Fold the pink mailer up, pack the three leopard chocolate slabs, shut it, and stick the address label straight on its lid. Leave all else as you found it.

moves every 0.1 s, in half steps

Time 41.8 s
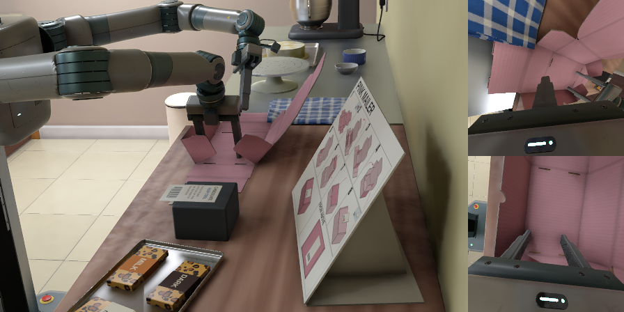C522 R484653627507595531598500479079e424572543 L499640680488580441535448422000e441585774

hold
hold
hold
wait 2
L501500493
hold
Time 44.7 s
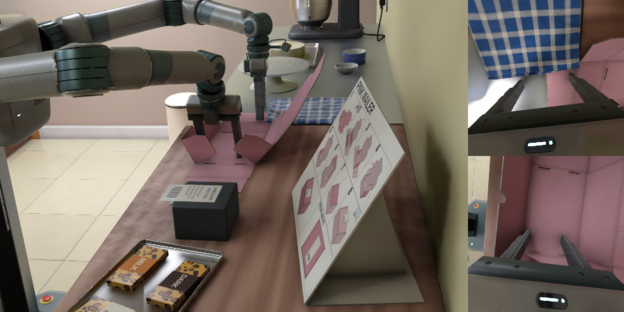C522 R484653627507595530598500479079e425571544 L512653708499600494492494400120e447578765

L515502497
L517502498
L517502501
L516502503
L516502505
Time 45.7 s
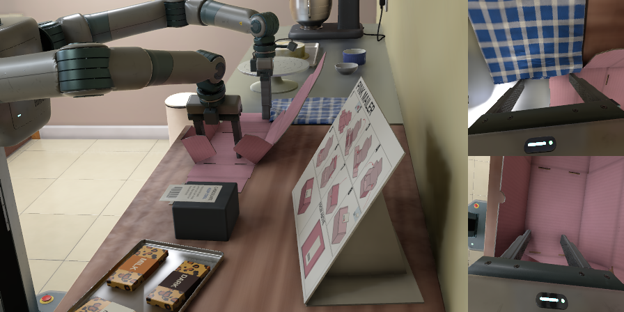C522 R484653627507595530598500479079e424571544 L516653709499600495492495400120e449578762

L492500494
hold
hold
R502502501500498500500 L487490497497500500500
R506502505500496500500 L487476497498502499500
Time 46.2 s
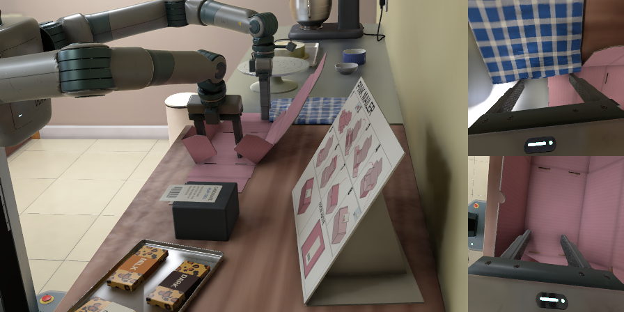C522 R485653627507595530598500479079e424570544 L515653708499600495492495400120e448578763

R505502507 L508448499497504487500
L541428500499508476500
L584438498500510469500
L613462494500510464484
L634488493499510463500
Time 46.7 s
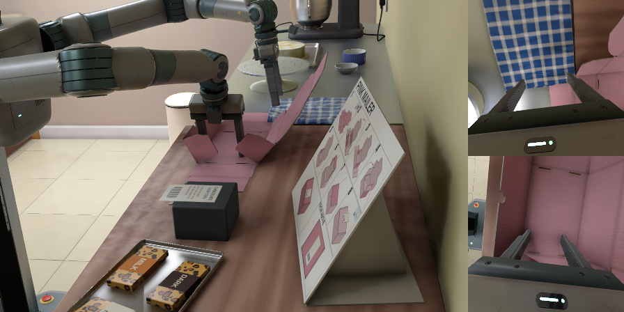C522 R485653628506595530598500480079e425571545 L528643708515599493486496401104e448574763

L639504494499508463500
L633524497501508467500e532526441
L616542496501506473500
L579548497
L545542498
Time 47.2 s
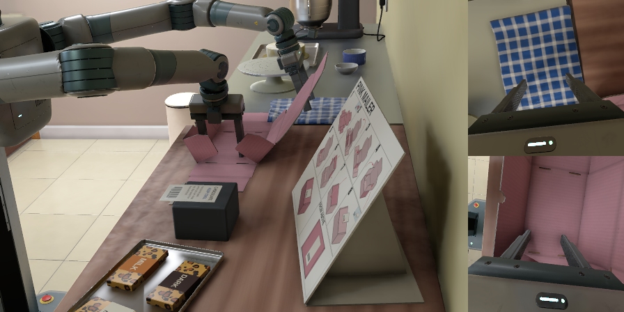C522 R485653628506595530598500480079e425571545 L550649707531595492481498402104e453579753

L517528501
hold
L498504499500500497500
hold
hold
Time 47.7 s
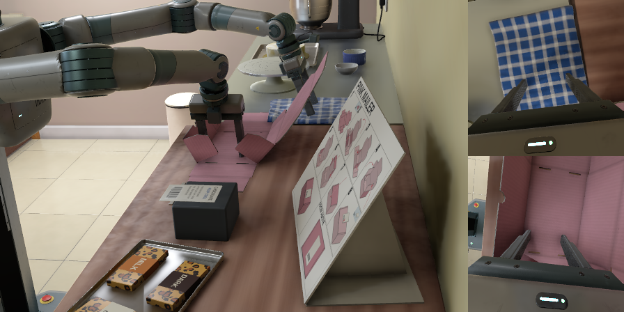C522 R485653628506595530598500480079e425571545 L552652708533594492480499402104e454581753

hold
hold
hold
L496498499
L494496501
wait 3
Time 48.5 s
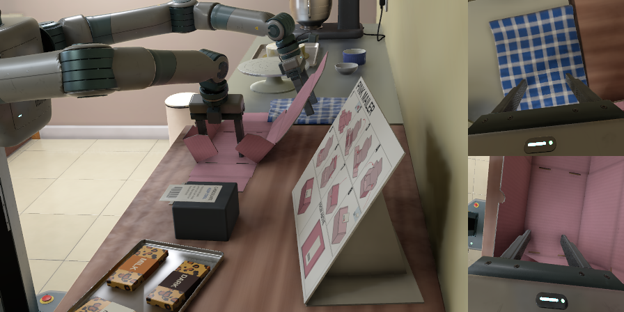C522 R485653628506595530598500480079e425571545 L552652708533594492480499402104e453581753

L498498499
L498500499
L500504497
L501506498
L501506498
L501506498
L501506498
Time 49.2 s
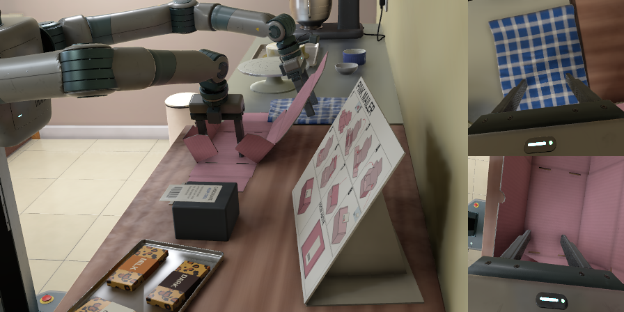C522 R485653628506595530598500480079e425571545 L552652708533594492481499402104e454582752

L504506501
L509504505
L515504507
L517502508
L518502509
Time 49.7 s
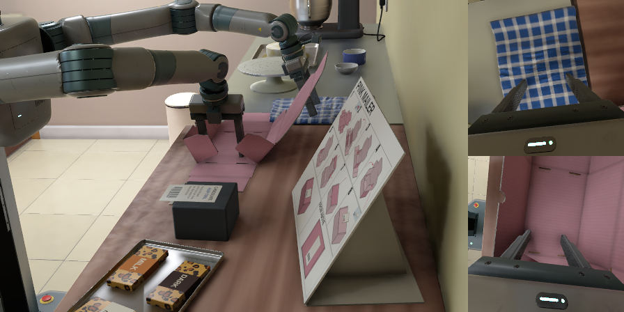C522 R485653628506595530598500480079e425571545 L554653708533594493480499402104e455582750

L518502509
L518500509
L517500511
L517500511
L515500510
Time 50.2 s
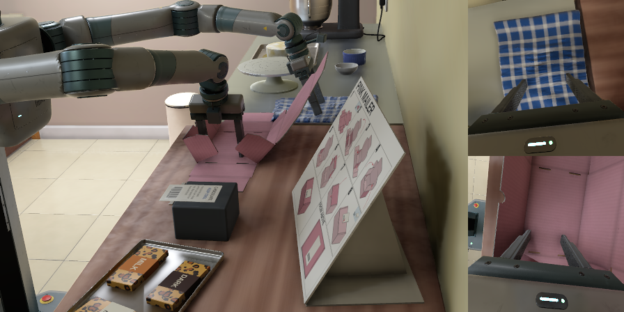C522 R485653628506595530598500480079e425571545 L558652710533594492481499402104e456583747

L511500506
hold
L502500501
hold
hold
hold
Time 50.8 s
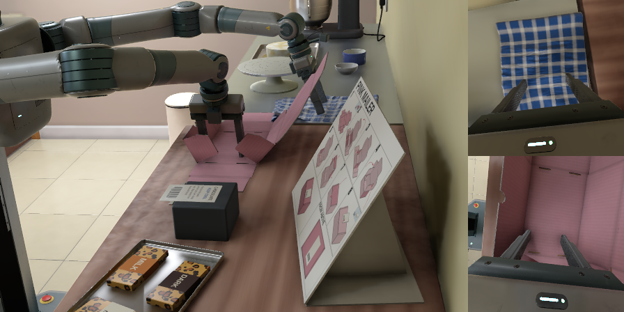C522 R485653628506595530598500480079e425571545 L560652711533594492481499402104e457583745

R498510496 L508500506500496500500
R498520496 L514500511500494500500
R499528494 L516492513500492500500
R498536493 L505476509496490502500
R498538493 L474444500487494510500
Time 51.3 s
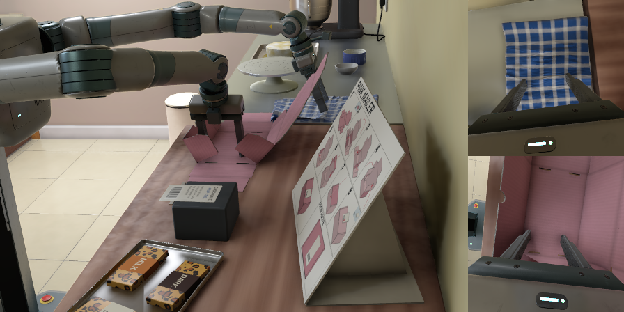C522 R485653628506595531598500480079e425572545 L561651713533594493484499401104e458584742

L436418490476500520500
L395422471469508529500
L366442453467512535460
L347464441467514538460
L341476433467514540460
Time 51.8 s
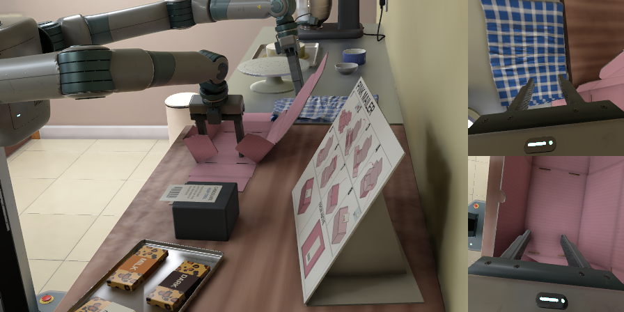C522 R485653628506595531598500480079e425572545 L543639708517595475483478404064e453579755

L345492418464514541460e472516557
L361506408460512543460
L403516419467492540477
L448518443480470538500
L483514463491452536500
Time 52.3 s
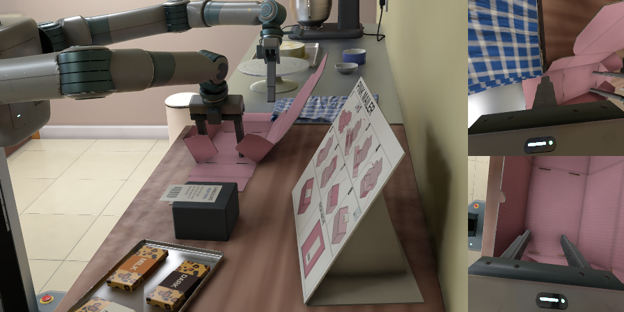C522 R485653628506595531598500480079e425572545 L519640693493588454496454412000e449583763

L502514476497444536500
L515518481499444533500
L529526483500450528500
L554540477502466520500
L572552471
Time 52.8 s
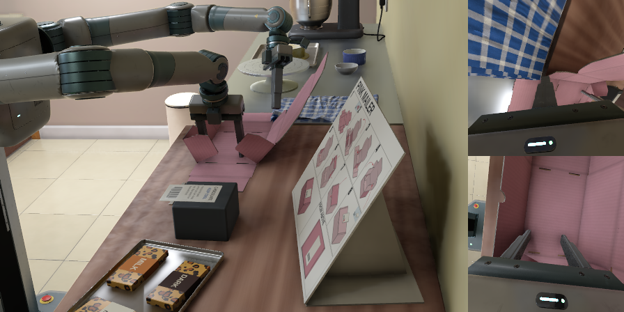C522 R485653628506595531598500480079e425572545 L524645689491586451534456417000e452585758

L552546457
L513526449
L463492460
Re505518504 L424464470e472474567
L397448453e468464572
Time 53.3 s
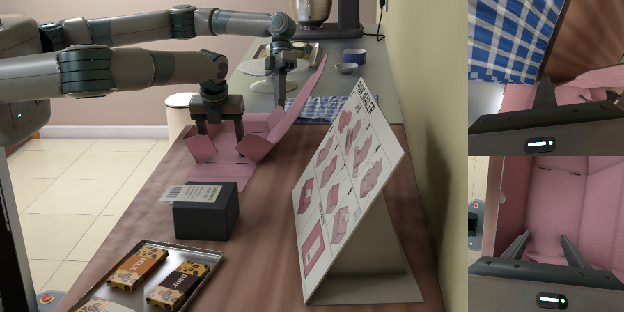C522 R486653628506595531598500480079e425572545 L523646683491587451536457417000e454587753

L396440434
L415452411
L442472391
L472498382
L498514388
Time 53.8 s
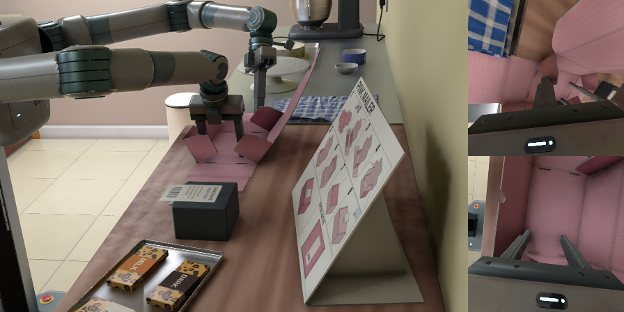C522 R486653628506595531598500480079e425572545 L509640664491587451535457417000e452581756

L515524414
L524526442
L518520468
L509508489
L491488527e490492525
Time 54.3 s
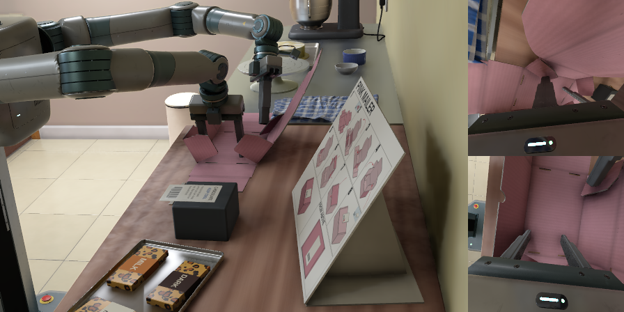C522 R486653628506595531598500480079e425572545 L512643655491587451535457417000e456584746

L479474560e478484556
L483472591e468486574
L494480606e469494570
L510494606e473502555
L522502597e476506542
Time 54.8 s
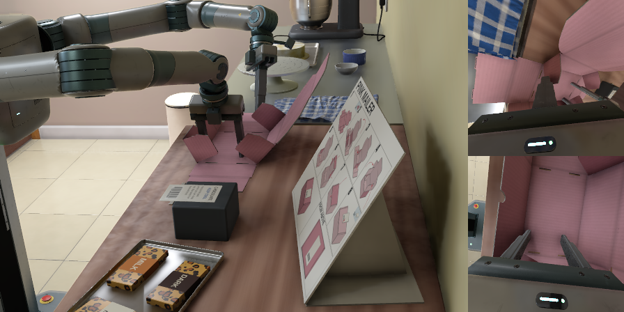C522 R486653628506595531598500480079e425571545 L510639671491587451535457417000e451582758

L519506569e490508522
Le494502511
hold
L502502501
hold
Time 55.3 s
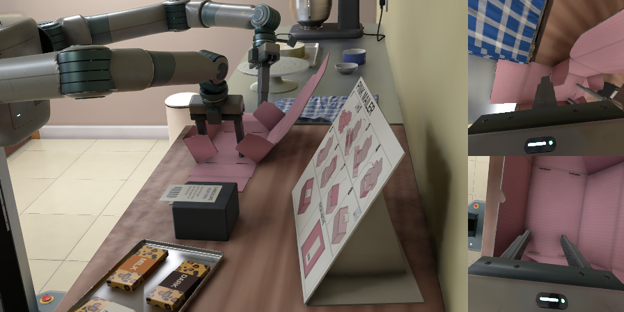C522 R486653628506595531598500480079e425572545 L512640680491587451535457417000e449582762

hold
hold
hold
L503502497
L505504497
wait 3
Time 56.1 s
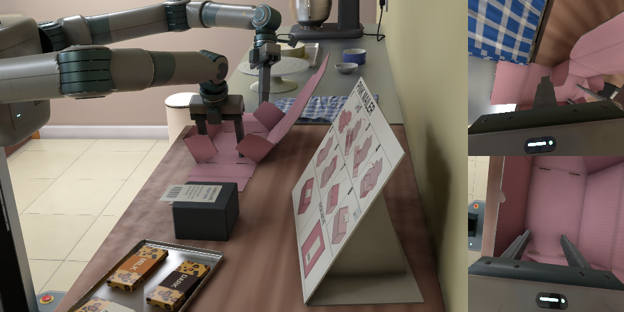C522 R486653628506595531598500480079e425572545 L513640680491587451535457417000e450582761

hold
L462504521500498497500
L424508544498498496500
L389510564498498493500
L375512572496498492500
L372514569498498493500e398508620
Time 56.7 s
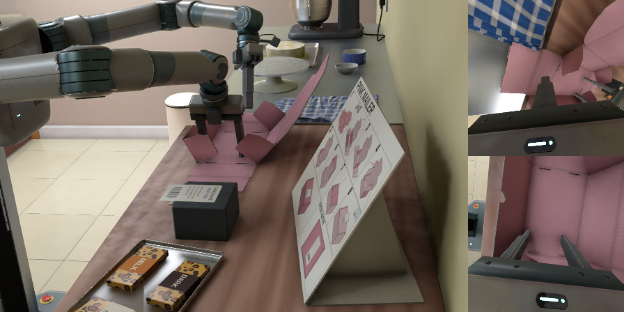C522 R486653628506595531598500480079e425572545 L502641687494587450535455418000e439583777

L370520565499498494500e398508608
L370530546500500497500e407510589
L376540526e421514570
L412538491
L459526462
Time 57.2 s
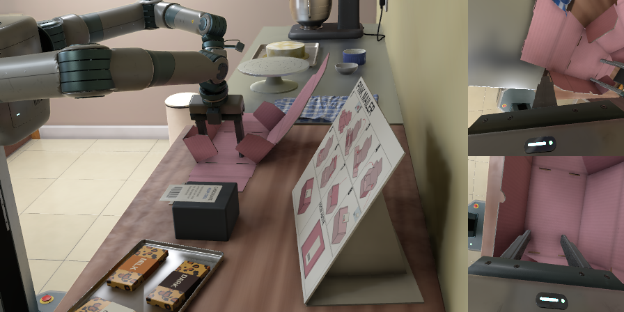C522 R486653628506595531598500480079e425572545 L475647697498586450534453418000e422585794

L523498449
L570474446
L592458431
L587456408e586474410
L557466384
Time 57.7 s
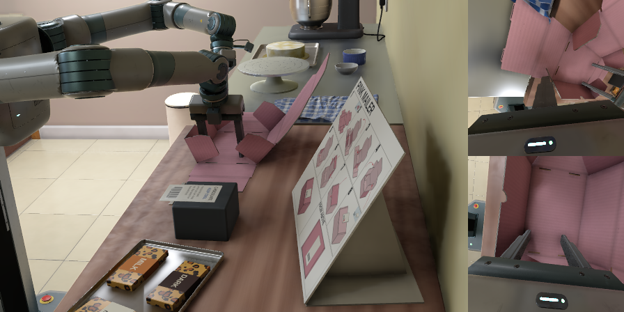C522 R486653628506595531598500480079e425572545 L485644685497586450534454418000e433584784

L521480373
L484494379
L459508398
L451516427
L454518455
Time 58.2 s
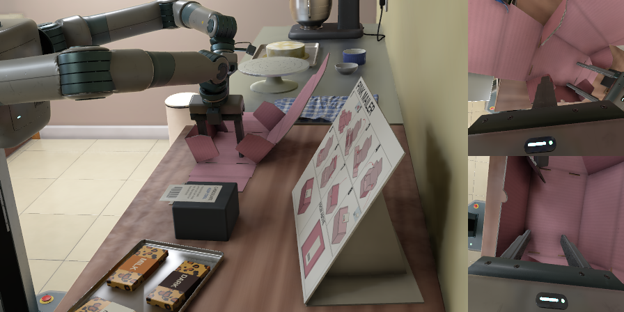C522 R486653628506595531598500480079e425572545 L484642664497587450534454418000e443581771

L469512478
L487506494
L521494519
L549484547e488496518
L558482575
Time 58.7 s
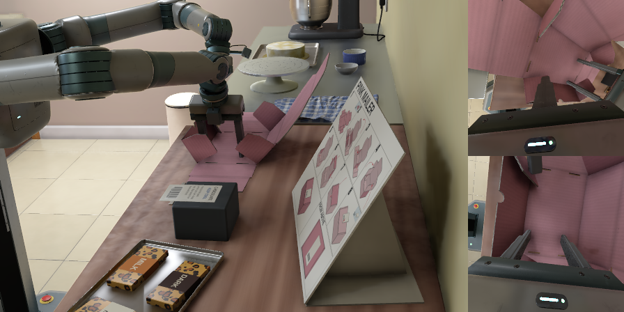C522 R486653628506595531598500480079e425572545 L483643664498586450534453418000e443582772

L550486594
L531496602
L519502600501504498540
L519502585508520493540
L527500565514538486540
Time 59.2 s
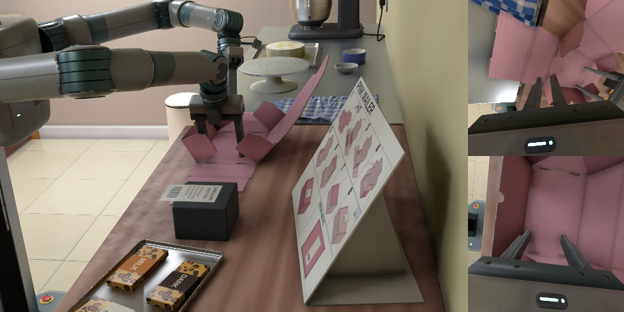C522 R486653628506595531598500480079e425572545 L490641683497587450531453417037e436583780

L534498550522552479525e521484474
L539498544526560477500e525476466
L540500546529560477500
L541508554535554479500
L544524569547538484500
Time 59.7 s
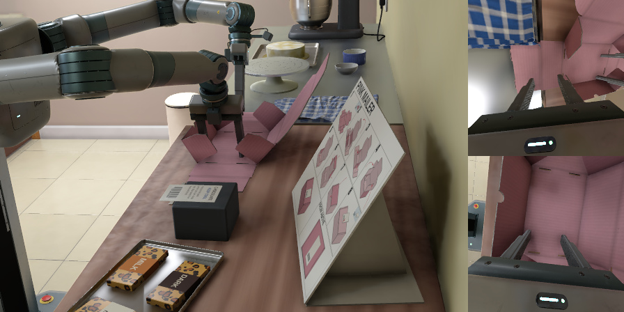C522 R486653628506595531598500480079e425572545 L497641693494594467492466406062e440579775

L544540579555522486500
L535534565544508490500
L520522539529502493500
L510508516
hold
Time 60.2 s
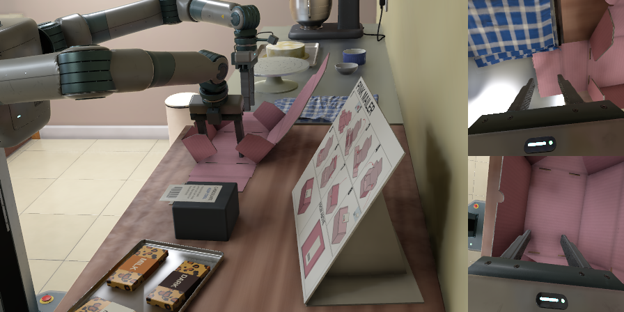C522 R486653628506595531598500480079e425572545 L502647704499600492481492402062e444577770

hold
hold
R498540493 L520506462506500499460
R498544493 L539514429511500499460
L546524411514502499460
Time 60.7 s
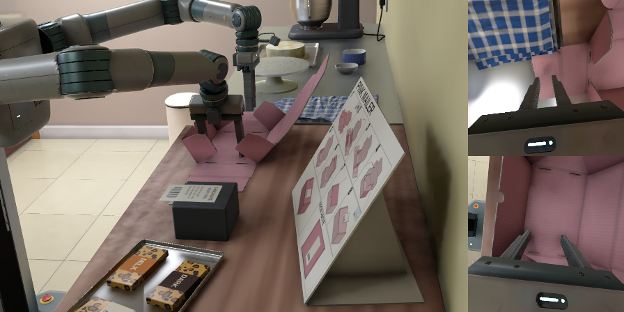C522 R486653628506595531598500480079e425572545 L505647701499600495481495402022e447577765

L544532417511500499479
L534534445507500498500
L527530470
L523520485
L522512492
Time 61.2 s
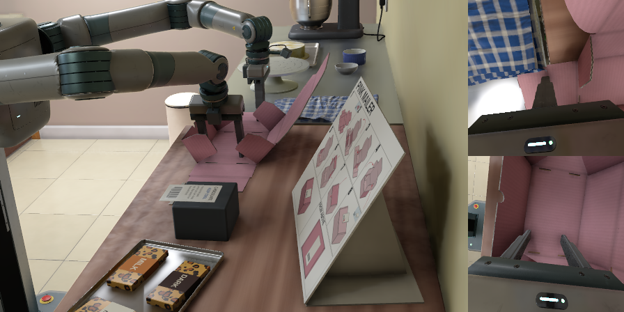C522 R486653628506595531598500480079e425572545 L512653690500600500481500402000e454579752

L525506495
L528506494
L529504495
L532504495
L531506497e510496475
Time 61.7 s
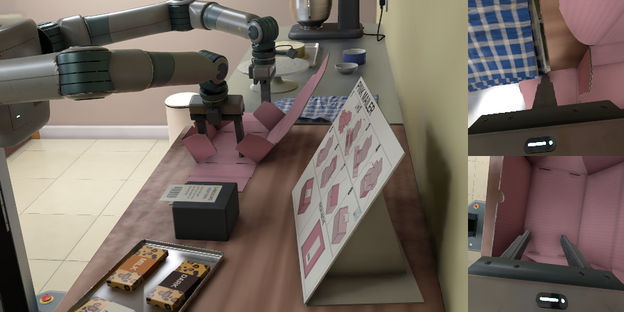C522 R486653628507595531598500480079e425573545 L516653689500600500481500402000e456579748

L532506498e510500475
L534504496e509498473
L535504498
L524502499
L514496501
